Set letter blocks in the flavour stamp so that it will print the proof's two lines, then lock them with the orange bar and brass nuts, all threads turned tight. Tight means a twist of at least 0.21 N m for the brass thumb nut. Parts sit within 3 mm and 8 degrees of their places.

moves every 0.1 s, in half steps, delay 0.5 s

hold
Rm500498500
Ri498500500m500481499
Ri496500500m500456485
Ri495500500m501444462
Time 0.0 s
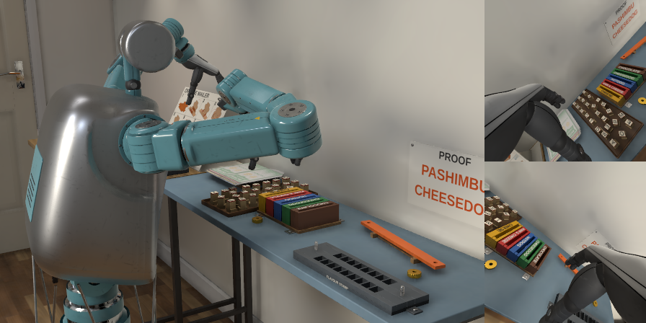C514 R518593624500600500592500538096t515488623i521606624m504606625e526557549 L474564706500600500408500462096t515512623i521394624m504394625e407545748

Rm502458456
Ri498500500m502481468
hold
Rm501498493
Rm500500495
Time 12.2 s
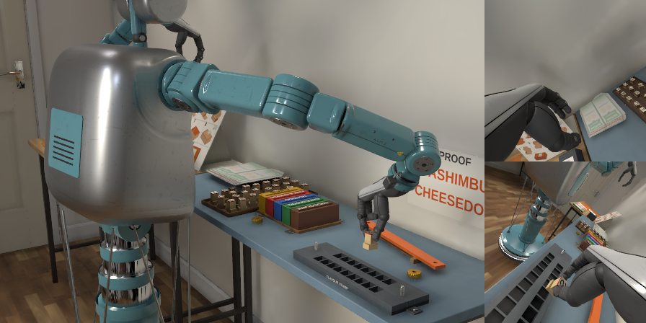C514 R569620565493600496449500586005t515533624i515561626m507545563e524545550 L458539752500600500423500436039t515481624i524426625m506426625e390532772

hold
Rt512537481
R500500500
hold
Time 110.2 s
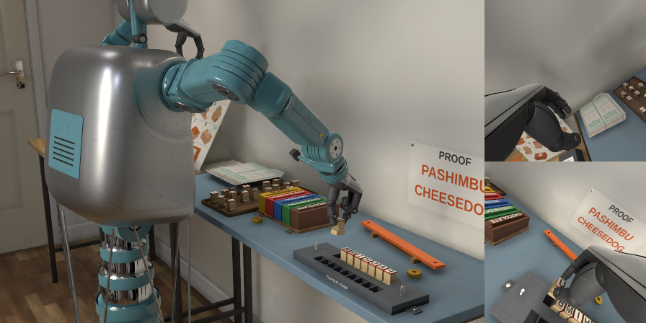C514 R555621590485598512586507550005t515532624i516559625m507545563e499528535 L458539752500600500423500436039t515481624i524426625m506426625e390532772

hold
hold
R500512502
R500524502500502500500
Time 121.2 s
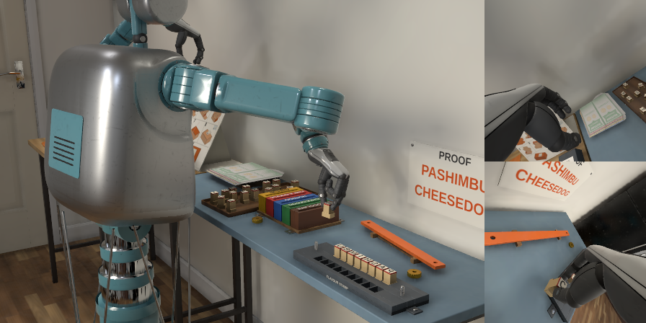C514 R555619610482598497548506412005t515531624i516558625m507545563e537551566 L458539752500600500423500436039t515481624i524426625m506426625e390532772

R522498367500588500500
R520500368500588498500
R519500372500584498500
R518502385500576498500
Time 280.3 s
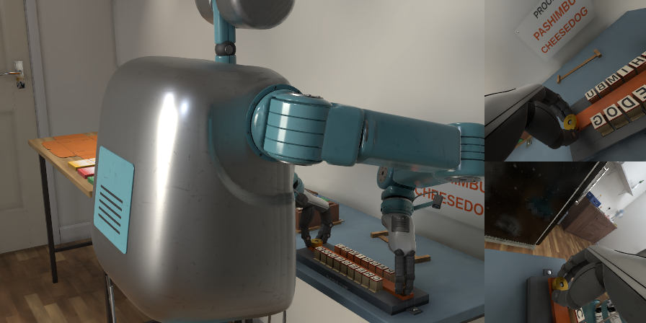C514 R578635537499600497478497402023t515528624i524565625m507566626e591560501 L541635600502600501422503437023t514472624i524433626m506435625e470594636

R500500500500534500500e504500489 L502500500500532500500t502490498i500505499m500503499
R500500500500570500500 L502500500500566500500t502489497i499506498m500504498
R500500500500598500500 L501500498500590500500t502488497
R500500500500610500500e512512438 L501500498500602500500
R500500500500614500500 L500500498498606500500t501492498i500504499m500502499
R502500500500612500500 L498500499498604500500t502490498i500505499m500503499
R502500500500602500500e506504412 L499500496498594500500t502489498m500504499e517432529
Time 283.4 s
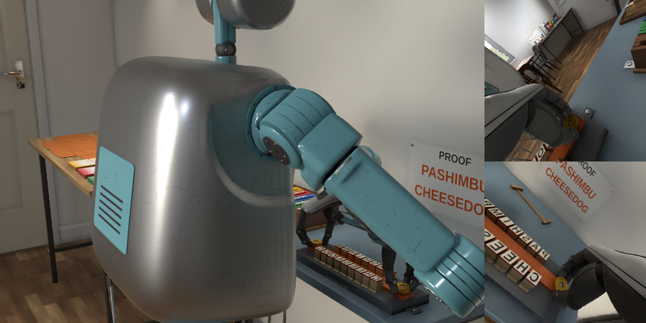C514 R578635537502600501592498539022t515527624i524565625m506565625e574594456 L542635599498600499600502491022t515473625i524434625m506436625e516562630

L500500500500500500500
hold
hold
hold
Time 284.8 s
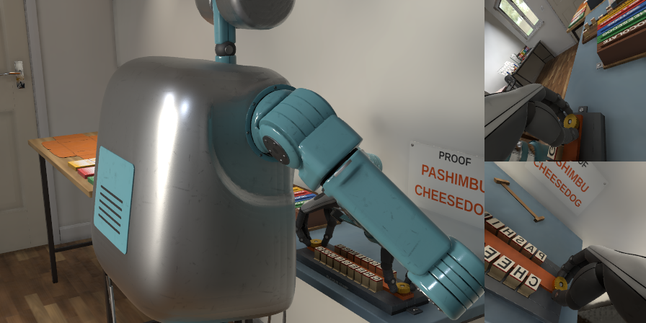C514 R578635537503600501593497537022t516527624i524565625m506565625e574594456 L542635599497600500594503466022t515472625i525434626m506436625e518559629

R500498498500396500500t499498500i500503500m500503500 L500500502500396500500t501502500i500496500m500497500e461510536
R500496498500390502500t499497500i500503500m500504500 L500498502500390500500t501505499i500496500m500496500
R500496498500396502500t499498500i500504500 L499496502498398500500t501504499i500498500
R500496500500406502500i500503500e531430493 L499496502498408500500t500502500e441504545
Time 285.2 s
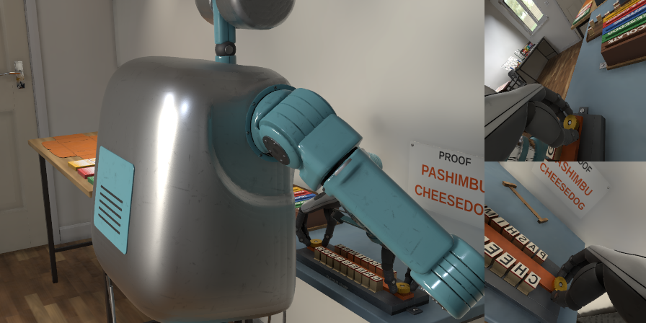C514 R578635537502600501581497559027t516524624i524566626m506566625e575591452 L542635599497600500599503490026t514475625i524432625m506434625e517560630

R500496502502414501500m500501500 L498498500500416500500m500498500
R504496501502418501500e535448525 L500498502500420500500t500499500i499500500
R504498501500422502500 L500498500500422500500
R504498501500420502500 L498498500500418500500
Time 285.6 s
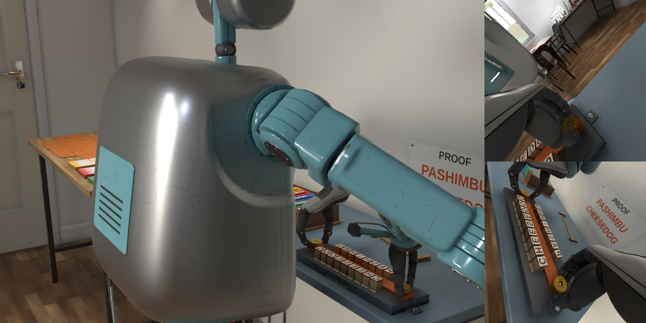C514 R578635536501600501520498598033t515522624i524571626m506570625e580575441 L542635600498600498580503561034t515479624i524428625m506430625e507563638

R500498502500412502500i499500500 L498498500500412498500e422490535
R499498502502406501500 L498500500500408498500
R499498502502404501500 L498500500498408500500
R500500502500406500500 L498500500498408500500
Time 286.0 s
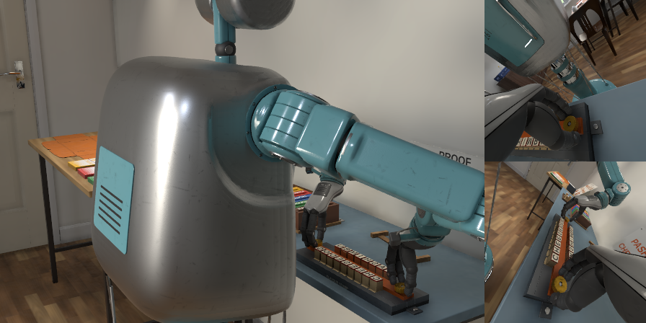C514 R579634536500600502463498593034t515522624i524572626m506571625e587565445 L542634600499600498532502595034t515478624i524428625m506428625e494563646

R500500502500412500500 L498500500500412500500e446478515
R500502502500420500500 L498498499500420498500e452494507
R500502500500426498500 L499498496498426499500e449524500
R500502500500426498500 L499500496498426500500e446556488
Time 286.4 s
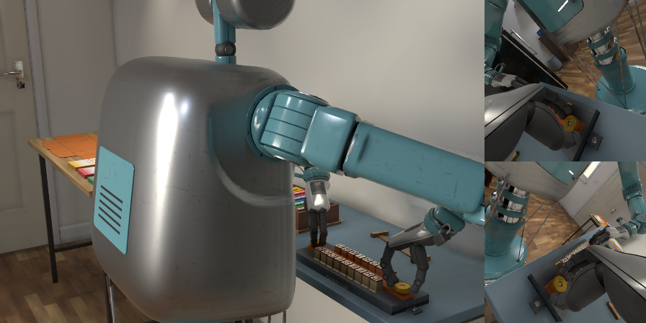C514 R579634536498600502418497557034t515522624i524572626m506571625e591567458 L542634600500600498475502597034t515478624i523428625m506428625e478561652

R499502502500420498500e501488576 L500502498500418500500e450574479
R500504502500412500500 L500502502502410500500
R500504502500402500500e494484579 L503502503501398498500
R499502502500392498500 L504504501501388498500
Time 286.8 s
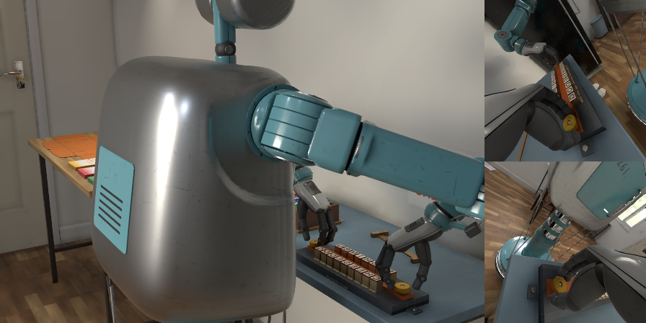C514 R579634537497600500400497495034t515522624i523572626m506571625e593568474 L541634599501600498422502562034t515478624i523428625m506428625e467561654

R499500502500384498500e490480570 L504504499501380498500
R498502500500382500500t500501500i500499500e492466561 L502502500502378500500i500501500
R500500500500392500500t500505500i500494500m501495500 L502500500502388500500t500495500i500505500m501504500
R498498499500406500500e496458536 L502500500502402500500
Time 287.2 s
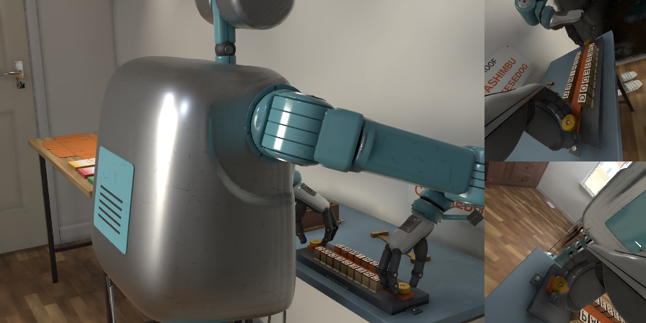C514 R579635537498600499425497434034t515522624i523572626m506571625e593565489 L541635600502600500400502500034t515478624i523428625m506428625e460575649

R497500497500436500500t500505500i500494500m500495500e498460527 L500502498502434501500i500505500m500504500
R500500500500470500500t500501500i500494500m500495500 L500502498500470502500t500496500i500505500m500504500
Rt499500500i500494500m499500500 L500502500500492502500t500501500i500501500m500504500
Rt500503499i500498499m500499499 Lm500504500
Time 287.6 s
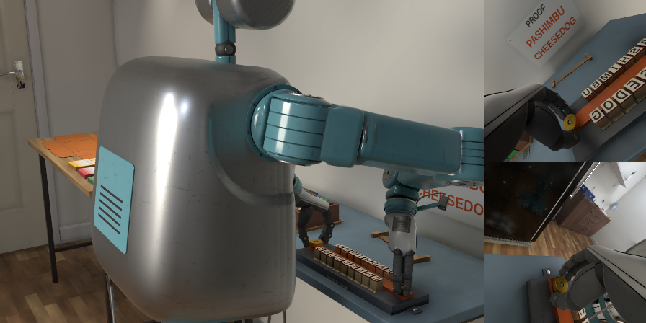C514 R579635537500600498488498401032t515524624i523570626m506570625e591559501 L542635600503600501426503433033t516477624i523430625m506429625e471595635

Rt500508498i500498498m500497498 Lm500504500
R500500500500508500500t500511497i499496498m500495498 L500502498500510502500t500495499i500504499m500501499
R500500500500536500500t500508498i499496499m500496499 L500500498500538500500t500491499i500506499m500502499
R500500500500566500500 L500500500500570500500t501489498i499507499m500503499
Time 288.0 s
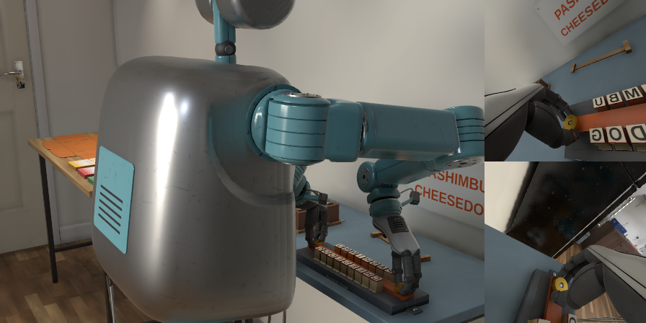C514 R578635537500600497517497402025t516525625i524564626m506566626e591554505 L541635600502600502450503414025t515474625i524433626m507434625e476600628

R500500498500592500500e506518474 L500502500500598500500i499507498m500504499e438430578
R498500499500608500500 L500502500500614500500t501490498i499508498m500505499
R498500500500614500500 L500502498498620500500
R500500500500610500500e514512439 L498502499498618500500
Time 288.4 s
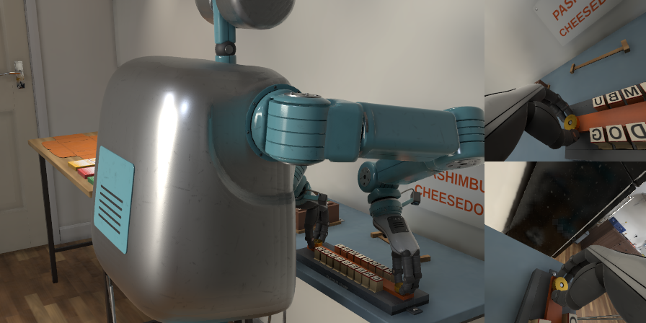C514 R578635537500600497507497400023t515527624i524565625m506566625e591555504 L542635600502600502440503420024t515473624i524433626m507435625e475599630

R500500500500600500500 L498502499498608500500
R500500500500590500500 L498502499498596500500e511430530
R500500500502582500500 L498502499496588501500
R500500502502576500500 L498502499499582502500
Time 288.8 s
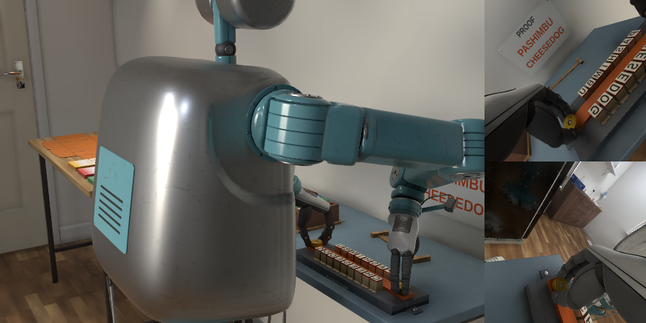C514 R578635537499600498438497421024t515527624i524565625m506566625e593559496 L542635600502600501401502484022t515472624i524434626m507436625e462582645

R500500502500572500500t501508498i499495498m500495498e501500436 L498502499499576502500
R500500502500576500500t501510498i499494498 L498502499499578502500
R500502500502592500500e494492415 L497502497499582502500t497491497m500504498
R502502500502606500500 L495502495499576502500
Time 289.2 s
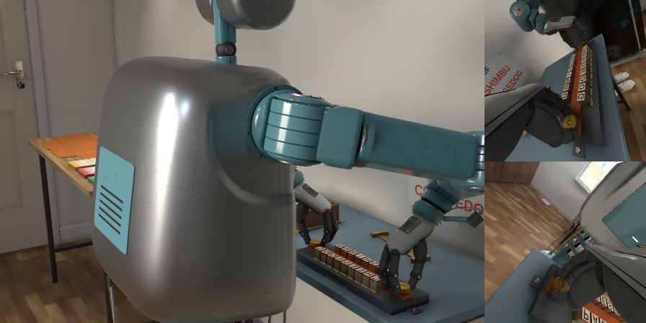C514 R578635536498600499403498477024t515527624i524565626m506566625e595561482 L542635600503600499415503553022t516472624i525434626m506435625e463568652

R502502500500610500500 L495502495499546502500t493491497
R502502500500606498500e490466430 L493502497500518502500
R502502500501588498500 L496500499500506502500
R500502500502570500500
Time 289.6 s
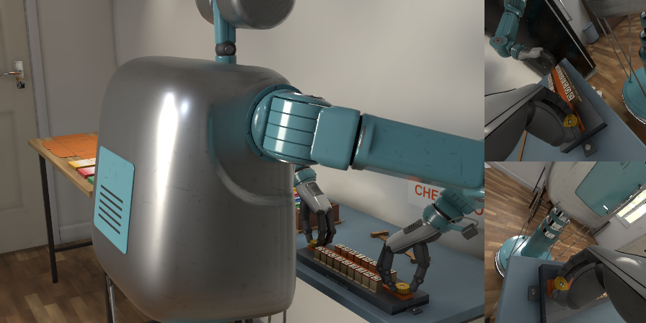C514 R578635537498600501406498535023t516527624i524565625m507565625e595560467 L542635600502600498456503590022t520472625i524433626m506436625e472565652

R500500502502548500500e490504476
R502500501500524500500
hold
R504502501500500498500
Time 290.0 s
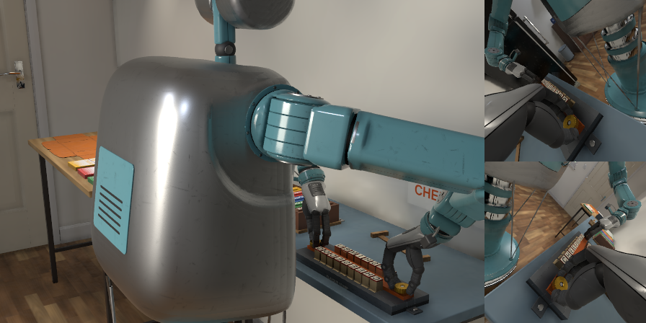C514 R578635536499600502454498589023t516527624i524565625m507566625e593555452 L542635600501600497474503597022t515472624i524435626m506435625e476566651

hold
Lt499491498
R502502500500500498500t502515496i499493498m499493498 L498500499500504500500t500487496i498509497m500507497
R502502500500512498500t504527491i498487496m499487495 L498500499500516500500t502474491i497515495m500513495
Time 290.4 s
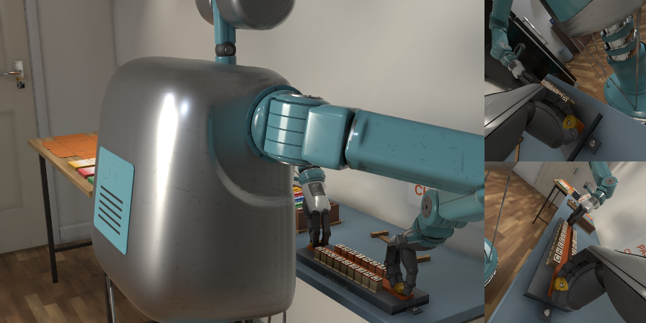C514 R578635537498600503475497597023t515527624i524564625m507566625e591555449 L542635600501600497475503597022t515472624i524435626m506435625e476566651

R502502500500528498500t506540482i497480493m499481491 L498500499500530502500t504461482i496522492m499519491
R502502500500540498500t506540481m499481491 L500500498500542502500m500519491
R502502500500548498500t506540481i496480493m498480491 L500500498500550502500m500519491e546500487
R502502501500552498500 L500500498500552502500i497522491
R504500501500554498500m499479490 L498500499500554502500t501461482
